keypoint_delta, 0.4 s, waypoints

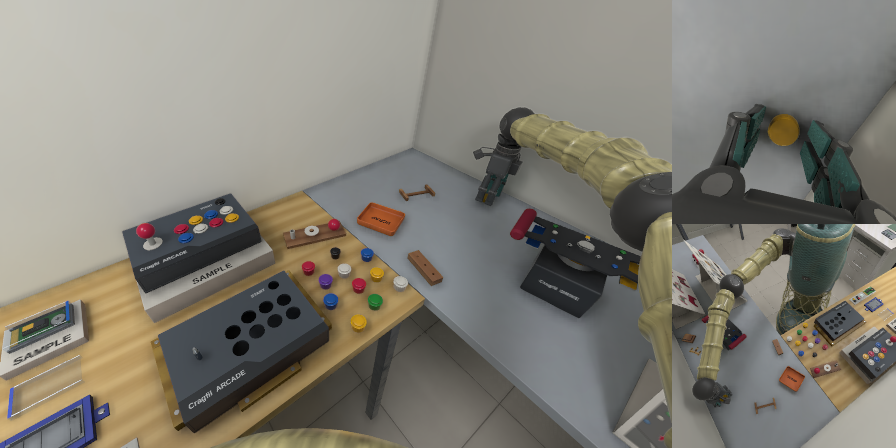R 495 551 794, 0 100 0, 68 0 74, 58. Base. Camera 576, 0 65 76, 100 0 0

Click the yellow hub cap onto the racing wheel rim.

R500499500521501522481501478
